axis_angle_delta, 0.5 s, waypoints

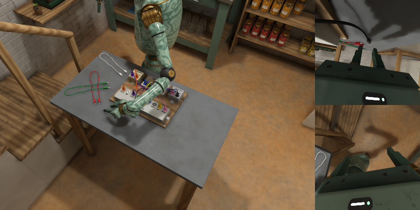R 386 -312 198, 21 -1 -98, -1 -100 1, 110. L 362 539 48, 65 -49 -58, 60 80 0, 29. Base. Camera 212 1366 1195, -10 -57 -81, -99 16 0

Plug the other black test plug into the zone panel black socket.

right position: 0.0 0.0 0.0
left position: 1.0 -0.6 -0.2
base: 0.0 0.0 0.0
